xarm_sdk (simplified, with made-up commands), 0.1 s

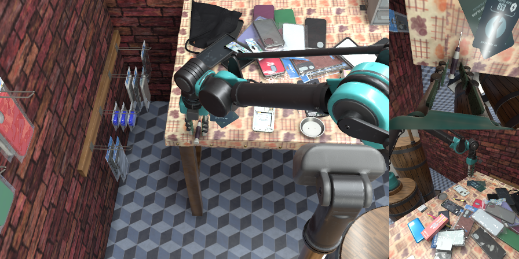R 70 689 24, 0 0 -100, 65 -76 0, 29. Camera -354 90 1116, 32 46 -83, 76 -65 -7
arm.set_servo_cartesian([69.6, 689.2, 24.3, -179.8, 0.0, 40.8])
arm.set_gripper_position(213)

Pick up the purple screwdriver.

arm.set_servo_cartesian([69.9, 689.1, 24.8, -179.9, -1.1, 40.8])
